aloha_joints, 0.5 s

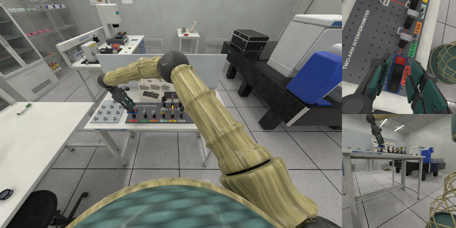R joints 106 -14 55 60 -64 -92 159, 787 209 982, -5 -44 -90, -99 11 1, 38. Torso joints 687. Base. Camera 131 -9 1538, 70 -8 -71, -12 -99 0
[1.857, -0.237, 0.959, 1.046, -1.111, -1.603, 2.774, 0.34, 0.687, 0.000, 0.000, 0.000]

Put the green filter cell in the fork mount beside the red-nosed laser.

[1.960, -0.083, 0.991, 1.239, -1.106, -1.567, 2.786, 0.36, 0.687, 0.000, 0.000, 0.000]
